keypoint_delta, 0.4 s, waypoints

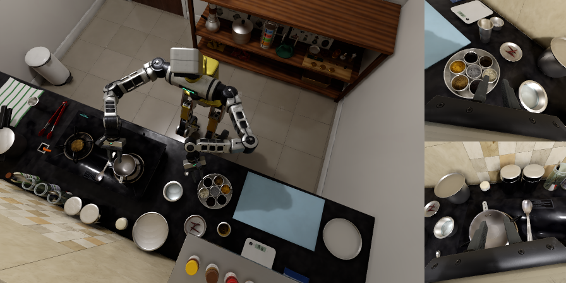R -509 1074 276, -11 71 -70, -99 0 15, 36. L -83 1145 188, 15 71 -69, -98 0 -21, 28. Base. Camera 1309, -1 94 33, 100 1 0

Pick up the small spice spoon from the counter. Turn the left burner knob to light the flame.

R499499503500499499500499500 L500499502500500499500500499 B402509392
